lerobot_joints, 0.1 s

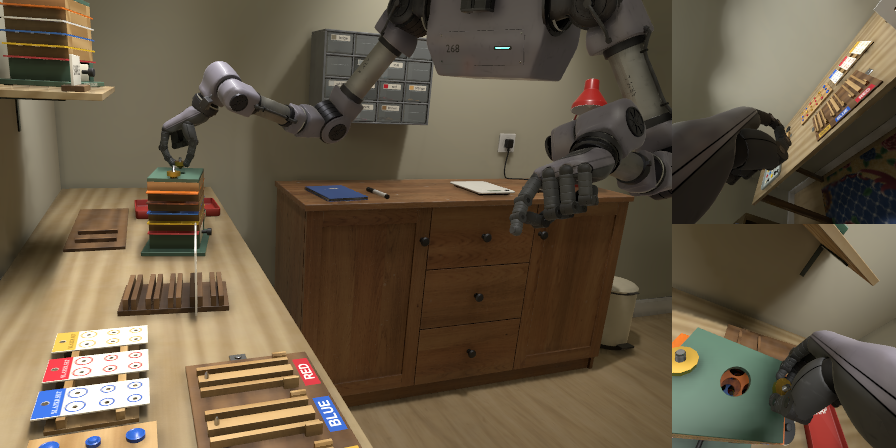R joints 12 32 96 3 -84 52, 502 -534 194, -1 -1 -100, 62 -78 0, 20, tips 17 29 123, 22 62 124, 5 65 124, -11 40 61, -27 38 55. L joints -15 27 124 2 -48 3, 472 388 220, 43 30 -85, -90 26 -36, 0, tips 32 -78 94, 26 -110 121, 5 -40 64, -11 -38 59, -27 -36 54. Torso joints 614. Base. Camera 1122 653 396, -68 -69 -26, -72 69 5
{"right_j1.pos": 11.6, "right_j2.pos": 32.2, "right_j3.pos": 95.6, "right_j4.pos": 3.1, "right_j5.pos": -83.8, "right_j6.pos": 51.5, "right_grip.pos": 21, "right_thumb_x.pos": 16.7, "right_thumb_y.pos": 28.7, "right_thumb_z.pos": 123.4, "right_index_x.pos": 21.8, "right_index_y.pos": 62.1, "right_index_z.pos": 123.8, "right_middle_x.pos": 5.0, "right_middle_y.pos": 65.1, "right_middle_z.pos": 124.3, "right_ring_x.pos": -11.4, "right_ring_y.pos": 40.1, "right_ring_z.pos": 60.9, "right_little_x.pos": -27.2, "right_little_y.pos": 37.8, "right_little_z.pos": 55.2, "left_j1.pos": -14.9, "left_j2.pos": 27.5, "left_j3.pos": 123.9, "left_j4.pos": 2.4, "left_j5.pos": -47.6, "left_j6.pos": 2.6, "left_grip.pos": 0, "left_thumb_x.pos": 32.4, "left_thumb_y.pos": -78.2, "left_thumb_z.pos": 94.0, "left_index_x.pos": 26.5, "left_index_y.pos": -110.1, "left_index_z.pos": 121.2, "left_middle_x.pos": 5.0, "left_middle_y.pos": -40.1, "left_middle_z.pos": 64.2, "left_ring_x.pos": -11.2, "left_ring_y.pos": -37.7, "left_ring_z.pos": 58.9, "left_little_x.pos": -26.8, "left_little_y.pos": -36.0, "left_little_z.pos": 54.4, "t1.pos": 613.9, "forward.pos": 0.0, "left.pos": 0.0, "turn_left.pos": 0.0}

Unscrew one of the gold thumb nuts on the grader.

{"right_j1.pos": 4.6, "right_j2.pos": 43.8, "right_j3.pos": 99.3, "right_j4.pos": 26.0, "right_j5.pos": -69.5, "right_j6.pos": 32.0, "right_grip.pos": 5, "right_thumb_x.pos": 16.3, "right_thumb_y.pos": 43.7, "right_thumb_z.pos": 118.8, "right_index_x.pos": 21.8, "right_index_y.pos": 56.3, "right_index_z.pos": 122.9, "right_middle_x.pos": 5.0, "right_middle_y.pos": 55.6, "right_middle_z.pos": 120.8, "right_ring_x.pos": -11.4, "right_ring_y.pos": 41.1, "right_ring_z.pos": 57.9, "right_little_x.pos": -27.2, "right_little_y.pos": 38.8, "right_little_z.pos": 53.2, "left_j1.pos": -14.8, "left_j2.pos": 27.2, "left_j3.pos": 123.9, "left_j4.pos": 2.2, "left_j5.pos": -47.7, "left_j6.pos": 2.4, "left_grip.pos": 0, "left_thumb_x.pos": 32.3, "left_thumb_y.pos": -78.2, "left_thumb_z.pos": 94.0, "left_index_x.pos": 26.7, "left_index_y.pos": -109.6, "left_index_z.pos": 121.0, "left_middle_x.pos": 5.0, "left_middle_y.pos": -39.9, "left_middle_z.pos": 65.0, "left_ring_x.pos": -10.8, "left_ring_y.pos": -37.7, "left_ring_z.pos": 58.9, "left_little_x.pos": -26.9, "left_little_y.pos": -36.0, "left_little_z.pos": 54.3, "t1.pos": 613.9, "forward.pos": -0.1, "left.pos": -0.2, "turn_left.pos": 0.0}
